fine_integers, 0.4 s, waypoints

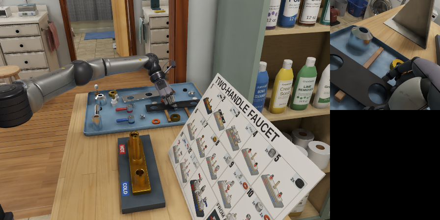R 320 -670 903, 1 -38 -93, -100 -1 0, 32, tips 13 8 105, 13 68 105, 5 36 60, -8 34 54. Base. Camera -623 -466 1438, 85 -15 -50, -18 -98 -1
31994,-67026,90292,20240,-19990,3984,3189,1275,761,10468,1253,6774,10538,514,3647,6043,-813,3367,5410,0,0,0

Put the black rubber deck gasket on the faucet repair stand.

31963,-66977,94766,20272,-19998,3897,1749,1287,2109,10363,1383,5550,10436,515,3648,5610,-813,3368,5132,6,-8,4
